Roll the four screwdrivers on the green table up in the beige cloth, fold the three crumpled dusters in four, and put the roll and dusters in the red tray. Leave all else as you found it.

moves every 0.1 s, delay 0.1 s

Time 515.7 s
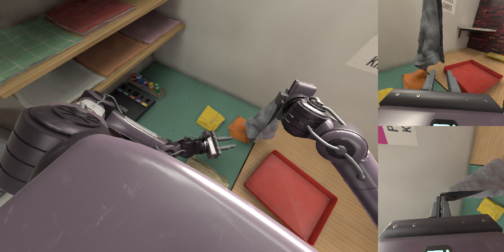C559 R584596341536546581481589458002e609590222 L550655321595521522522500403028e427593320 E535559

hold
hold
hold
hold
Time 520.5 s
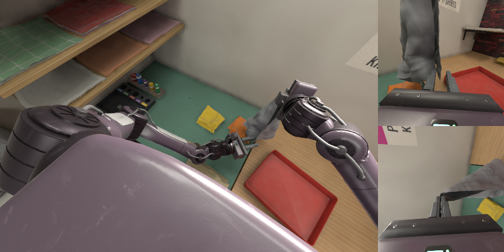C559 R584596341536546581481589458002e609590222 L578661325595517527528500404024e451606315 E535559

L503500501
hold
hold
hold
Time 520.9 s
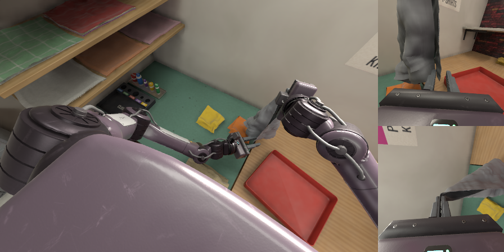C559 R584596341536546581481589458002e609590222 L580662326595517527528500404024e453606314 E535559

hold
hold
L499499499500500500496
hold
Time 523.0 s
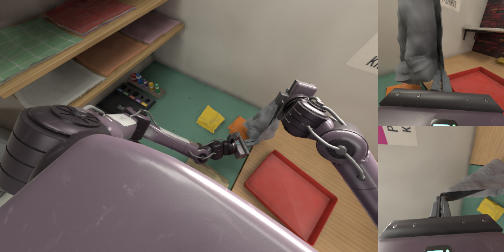C559 R584596341536546581481589458002e609590222 L580662326595517527528500404002e453607314 E535559

hold
hold
hold
Re501498502 L499499499500500500492
Re506489505
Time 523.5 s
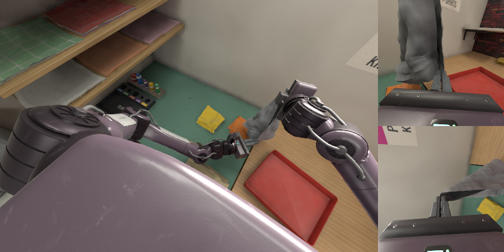C559 R584596341536546581481589458002e609590222 L580662326595517527528500404002e453606314 E535559

Re509482507
Re510479508
Re510478508
Re509477508
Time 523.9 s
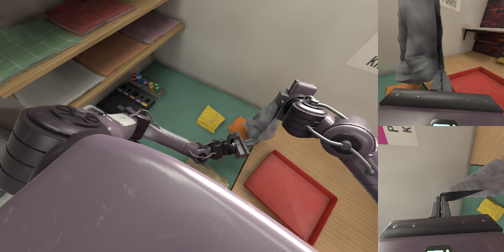C559 R584595341536546581481589458002e613583224 L580662326595517527528500404002e453606314 E535559

Re508476509
R499499498500501502500e505484507 L497498500
R499499497501502506500e501497501 L494497501500501501500
R499499495503504509500 L490495503500502502500
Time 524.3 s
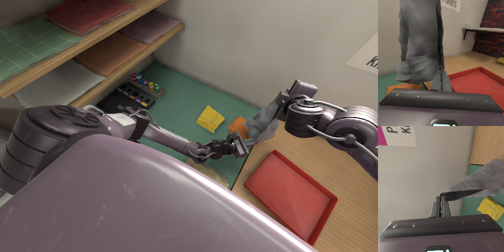C559 R584595341536547581479588459002e616575227 L579661326595517527528500404002e453606315 E535559

R499499494504505512500 L487494505500503503500
R499499494505506514500 L485493505499504503500
R499499494505506514500 L485493505499503503500
R498499493505506513500 L486492506500503503500
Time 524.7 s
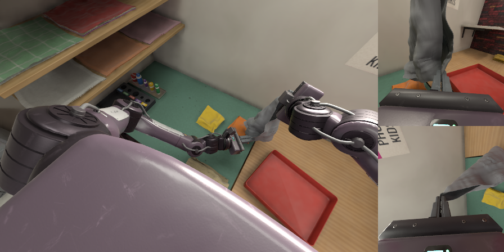C559 R584596339533548581459585466002e615579224 L574659329595522523523501403002e447602319 E535559

R499499493505506513500 L486492505499503503500
R500499493505506514500 L486491506499503502500e489484512
R499499493505506514500 L485491506500503502500e489484511
R499499494505506514500 L486491506500503503500
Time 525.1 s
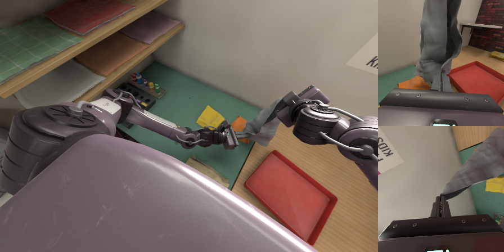C559 R584596336530549582439576477002e614584221 L568655332595526519519501402002e440595324 E535559

R498499494505506514500 L486491505499503503500
R498499493505506514500 L485491505499504503500
R498499493504506513500 L485490505500504503500
R498499493503506514500e494509498 L485489506500504504500
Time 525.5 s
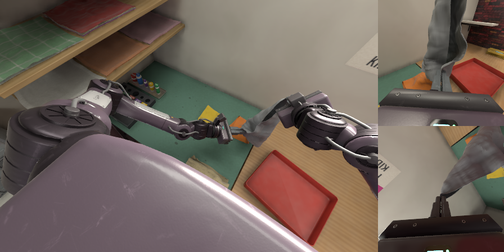C559 R584596334527550582422562489002e612588217 L561652334594531513514500401002e434588327 E535559

R498500494503506514500 L485489506500504505500
R498500494503506514500 L485488506500504505500
R498500493502506514500 L485487506500504505500
R498501493502507514500 L484486506500504505500
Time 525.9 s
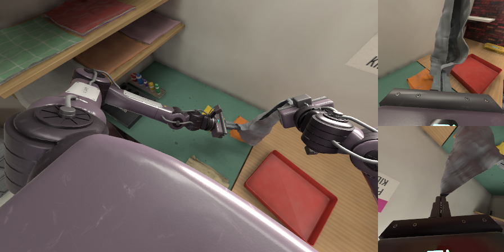C559 R583596332524552582410543498002e609593215 L554647337592538508508501400002e427580329 E535559

R498501493502507514500 L484486506500505505500
R498501493503506514500 L484486506500505505500
R498502493503506514500 L485486506500504505500
R498502493503507515500e496505497 L485486505500504505500
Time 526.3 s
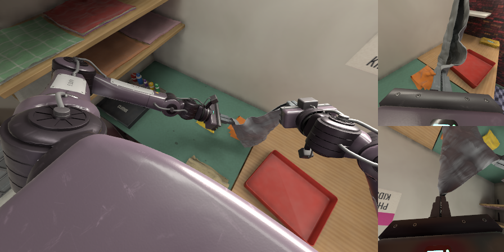C559 R583597329520554582403523509002e605598214 L547641341589545502502501400002e421572329 E535559

R498501493502506515500e498502498 L485486505500504505500
R498501493502506514500e497504497 L486486505500504504500
R497502493502506514500e494507495 L487487505500504504500
R497503493503506514500e491509493 L487488504500504505500
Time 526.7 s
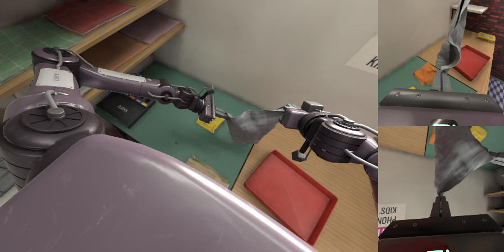C559 R582598327516555582402502518002e603600212 L541636343586550498497501400002e416565328 E535559

R497503493503507514500e492508493 L488488504500504505500
R497503493502507514500 L489489503500505505500
R497502493501507514500 L489490503501505506500
R496504493500507514500 L489491503502505506500
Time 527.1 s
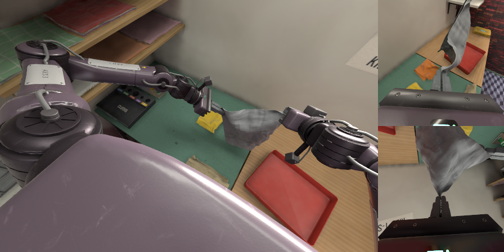C559 R580600324512556582407478529002e599604209 L535630346581557492489501401002e413560328 E535559

R496505494499507514500 L490491503502505506500
R496506494499507514500 L490491503502505507500
R497507493499507514500 L490491502502505507500
R497508492499508514500 L491491501502505506500
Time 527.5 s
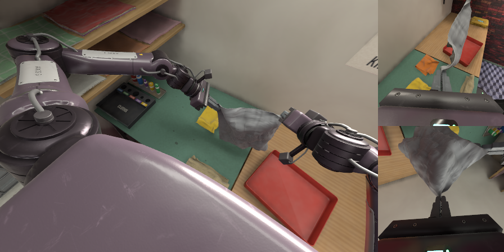C559 R579602322508559580418459539002e595607210 L531626347574566487482502402002e412557327 E535559

R496509492499508514500 L491491501501505506500
R496509493500507513500 L491492501501505506500
R496510493500507513500 L492493501502506506500
R497510493499508514500 L492493501502505507500
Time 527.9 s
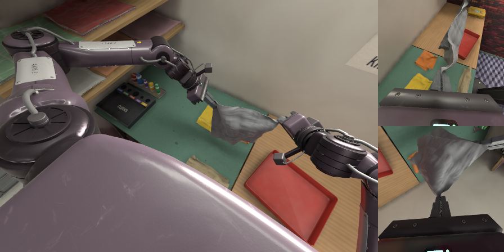C559 R577607319504562579433444548002e591611208 L526623349567572484474502403002e413555328 E535559

R497511493499508514500 L492492501502505507500
R496513492500507514500 L493493500502505506500
R496512492500507514500 L493493500502505506500
R496512492499507514500 L493493500502505507500
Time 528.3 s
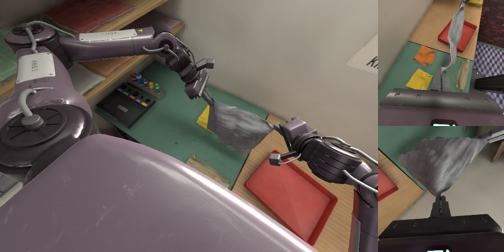C559 R575612317500563577453432556002e586614203 L523620350558579481467502406002e415553330 E535559

R496513492499507514500 L493494500502505507500
R497512494500506511500 L495496499501504505500
R498508496500504507500 L497497499501503503500
R498503496500502504500 L498498498501502502500
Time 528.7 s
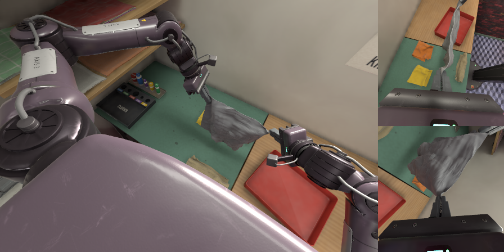C559 R573618315495564577472425560002e580616198 L520618350550584479461501408002e418551332 E535559

R499500497500501502500
hold
hold
hold
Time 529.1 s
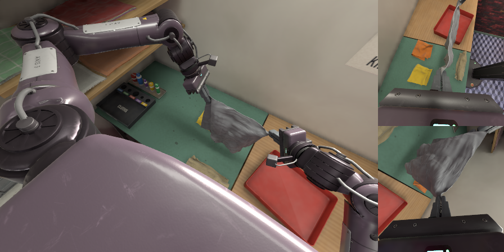C559 R573618314495564577475425561002e579616197 L520618350548585479459501409002e419551333 E535559

hold
L501498498
hold
L501499498
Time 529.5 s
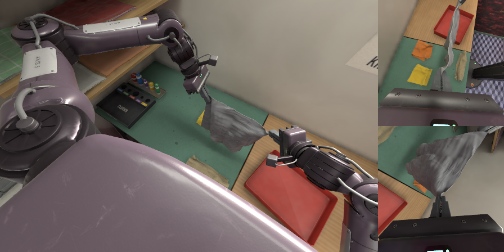C559 R573618314495564577475425561002e579616197 L520618350549585479459501409002e419551332 E535559

hold
hold
hold
hold
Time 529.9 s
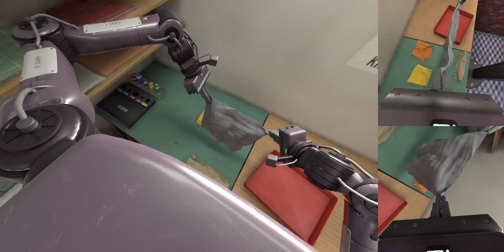C559 R573618314495564577475425561002e579616197 L520618350549585479459501409002e419551333 E535559

hold
hold
hold
R500500499
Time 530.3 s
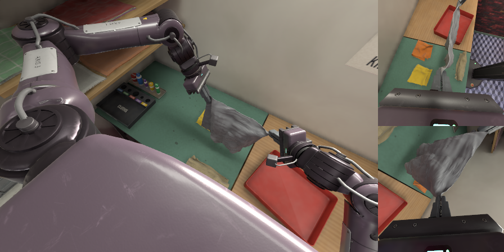C559 R573618314495564577475425561002e579616197 L520618350549585479459501409002e419551333 E535559

hold
hold
hold
hold
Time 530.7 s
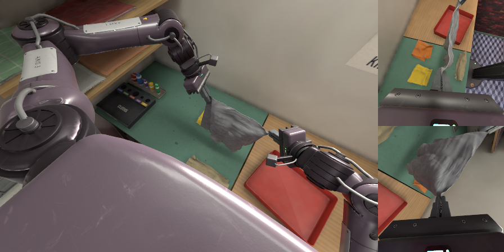C559 R573618314495564577475425561002e579616197 L520618350549585479459501409002e419551333 E535559

hold
hold
hold
hold
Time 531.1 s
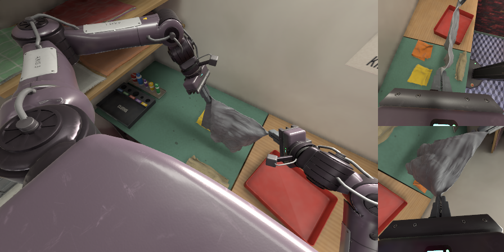C559 R573618314495564577475425561002e579616197 L520618350549585479459501409002e419551333 E535559

hold
R499501496499499500500 L498501497501501502500
R497503493498498500500 L495503494502502504500
R495505490497497501500 L493505492503503506500
R494507488497496501500 L491506490504504508500
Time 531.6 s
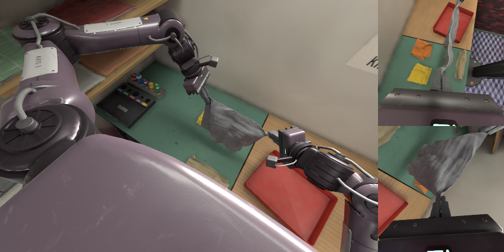C559 R573619313494565576474426562002e580616197 L519619349546587480458501409002e420551333 E535559

R493507488496496501500e509496498 L490507489505504508500
R493508488496496501500e513493498 L491508489505504508500
R494508488496496501500e513493497 L491507490504504508500
R494508488496496501500e513493497 L491507490504503509500
